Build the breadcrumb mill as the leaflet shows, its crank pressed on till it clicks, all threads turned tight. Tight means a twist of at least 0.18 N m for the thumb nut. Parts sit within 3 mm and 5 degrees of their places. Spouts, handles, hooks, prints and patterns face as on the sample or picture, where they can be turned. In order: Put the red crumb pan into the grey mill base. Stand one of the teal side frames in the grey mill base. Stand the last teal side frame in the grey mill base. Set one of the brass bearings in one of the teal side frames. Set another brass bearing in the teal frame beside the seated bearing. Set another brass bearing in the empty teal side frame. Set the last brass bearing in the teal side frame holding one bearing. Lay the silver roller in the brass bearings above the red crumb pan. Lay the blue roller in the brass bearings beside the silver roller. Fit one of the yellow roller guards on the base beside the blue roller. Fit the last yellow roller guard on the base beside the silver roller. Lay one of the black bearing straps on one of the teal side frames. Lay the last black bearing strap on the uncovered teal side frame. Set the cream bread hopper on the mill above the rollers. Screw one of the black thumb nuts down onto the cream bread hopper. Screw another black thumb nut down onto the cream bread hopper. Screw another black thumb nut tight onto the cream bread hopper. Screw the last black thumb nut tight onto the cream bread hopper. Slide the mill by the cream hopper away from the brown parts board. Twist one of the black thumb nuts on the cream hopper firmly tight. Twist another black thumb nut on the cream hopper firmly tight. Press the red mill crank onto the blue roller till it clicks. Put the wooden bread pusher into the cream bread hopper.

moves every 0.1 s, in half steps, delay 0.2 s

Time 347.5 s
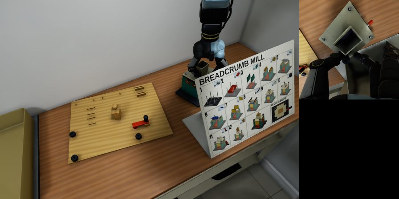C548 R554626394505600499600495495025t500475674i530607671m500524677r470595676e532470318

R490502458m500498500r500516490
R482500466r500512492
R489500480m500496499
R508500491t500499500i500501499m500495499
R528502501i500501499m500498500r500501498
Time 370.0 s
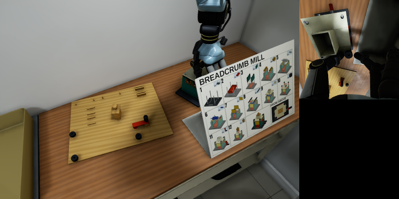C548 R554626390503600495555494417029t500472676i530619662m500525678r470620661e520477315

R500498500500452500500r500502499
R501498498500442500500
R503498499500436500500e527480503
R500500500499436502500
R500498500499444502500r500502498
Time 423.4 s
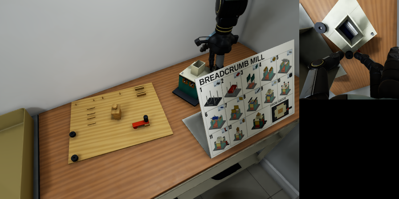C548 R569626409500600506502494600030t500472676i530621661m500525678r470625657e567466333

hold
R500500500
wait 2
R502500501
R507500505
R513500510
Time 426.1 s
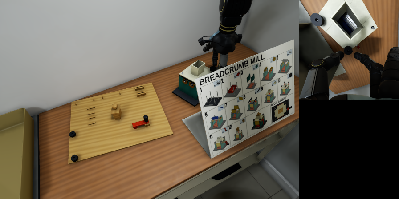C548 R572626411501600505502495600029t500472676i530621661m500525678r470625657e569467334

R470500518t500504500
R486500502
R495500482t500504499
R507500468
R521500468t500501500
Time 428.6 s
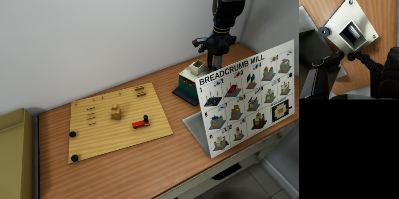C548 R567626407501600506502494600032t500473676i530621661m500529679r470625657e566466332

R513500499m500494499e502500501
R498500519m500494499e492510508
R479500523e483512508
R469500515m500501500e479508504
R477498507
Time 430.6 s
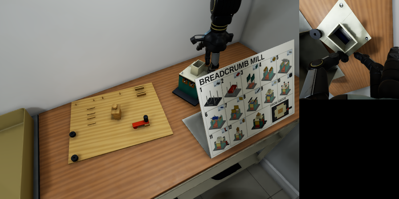C548 R564626413500600505502495600033t500470676i530621661m500526678r470625657e565468335

R521500468t500501499
R536500479t500499500
R543500491
R540500489498500499500
R529500484m500496499
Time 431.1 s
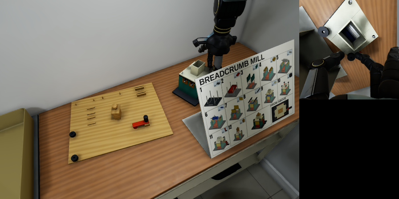C548 R568626408500600506502494600031t500474675i530621661m500528678r470625657e567465332

R516500498t500499500
R505500518m500498500
R491500531
R477500532
R464500521
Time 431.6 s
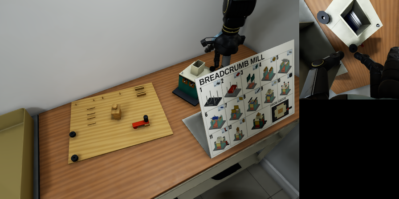C548 R574626407500600505502495600029t500473676i530621661m500525678r470625657e571465333

R458500510
R462500512
R470500518t500504499m500501500
R483500504
R495500482t500505499
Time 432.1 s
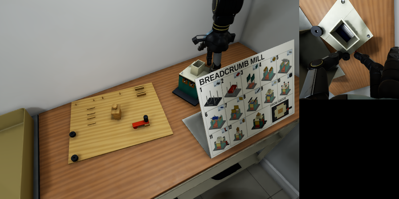C548 R566626412500600505502495600033t500469676i530621661m500525678r470625657e565468335

R507500468
R521498468t500501500
R536500479t500499500
R543500491
R540500489m500497499
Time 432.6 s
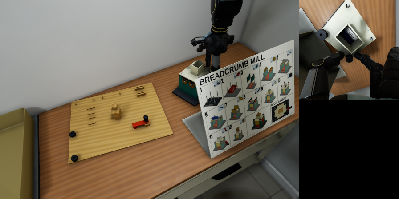C548 R566626408500600505502495600029t500473675i530621661m500526678r470625657e566466333

R529500484
R512500499m500495499
R496500520m500498500
R481500524
R469500515500498500500m500501500
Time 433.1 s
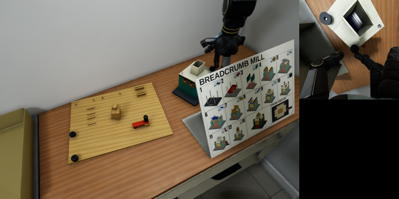C548 R574626406500600506502494600030t500472676i530621661m500526678r470625657e571465333

R477498507500486500500
R492500503500472500500
R501500503500466500500
R500500500502466501500
R500498500502466501500
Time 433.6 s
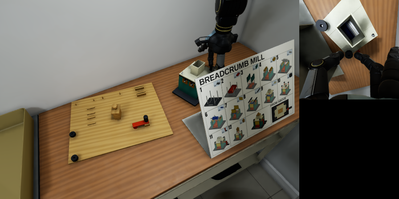C548 R569626410499600505491495599030t500472676i530621661m500526678r470625657e570466334

R500500500500470500500
R500500500500482500500
R500500500
hold
hold
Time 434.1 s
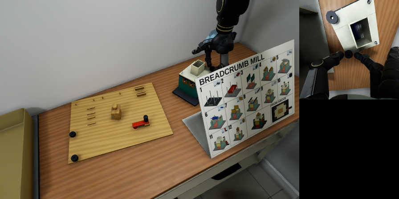C548 R569626410498600505465495593030t500472676i530621661m500526678r470625657e575466335

Rt500501500i500504496m500499500
Rt500504500m500496500
hold
Rt500504500m500496500
Rt500499500m500496500
Rm500496500
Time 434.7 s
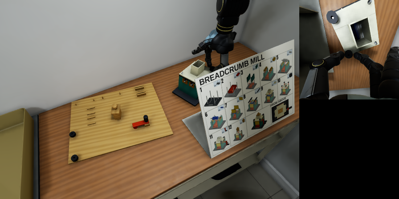C548 R569626410498600505464494593026t500474676i530620661m500523678r470625657e575466335

Rt500504499m500495498
Rt500513496i500502498m500482493r500494505
Rt500522492i500498502m500471486r500493506
Rt500523490i500494504m500467483r500493506
Rt500523490i500493505m500466483r500492506
Rt500522491i500493505r500492506
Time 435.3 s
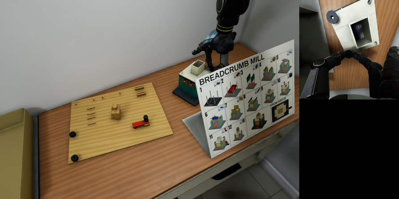C548 R569626410498600505464494593019t500477675i530618663m500519677r470620661e575466335

Ri500492505r500492506
Ri500492505r500492505
Ri500493504r500492505
Ri500493504r500492505
Ri500494503r500492505
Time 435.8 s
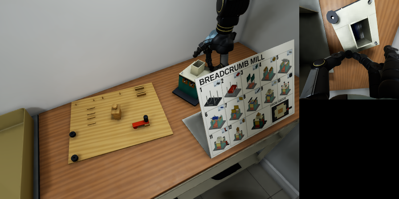C548 R569626410498600505464494593018t500477675i530606671m500519677r470608670e575466335

hold
R500496500i500496502m500467484r500497501
Ri500496502r500499500
hold
Ri500497501r500497501
hold
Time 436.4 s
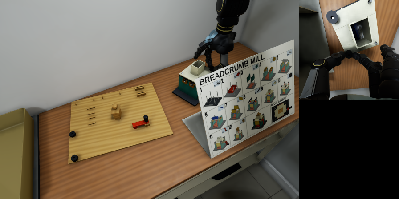C548 R569626410498600505464494593018t500477675i530598675m500519677r470599675e575466335

R500498500500508500500
R500498500500522500500i500499500r500498501
R500496500500532500500
R500498500500536500500
R500498500500536500500
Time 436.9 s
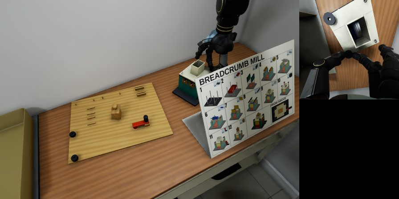C548 R569626410499600505478494597018t500477675i530594676m500519677r470595676e572466335

R500496500500536500500
R500498500500534500500
R500498500500534500500
R500498500500536500500
R500498500500536500500
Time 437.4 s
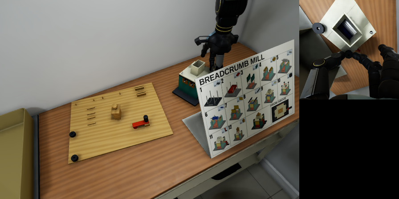C548 R569626410500600505511495599018t500477675i530594676m500519677r470595676e566467334

R500498500500536500500
R500498500500534500500
R500498500500534500500
R500498500500536500500
R500498500500536500500
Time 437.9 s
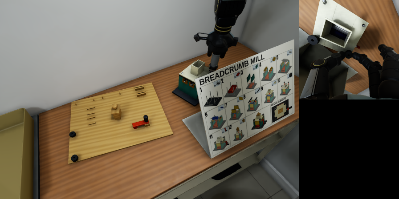C548 R569626410502600505543495590018t500477675i530594676m500519677r470595676e560468333

R500498500500536500500
R500496500500536500500e467508494
R499498502500536500500
R499498502500534500500
R500498500500534500500
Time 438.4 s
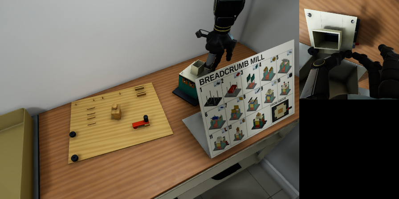C548 R569626410503600504568495573018t500477675i530594676m500519677r470595676e554469332

R500498500500528500500
hold
R499498502500504500500
hold
hold
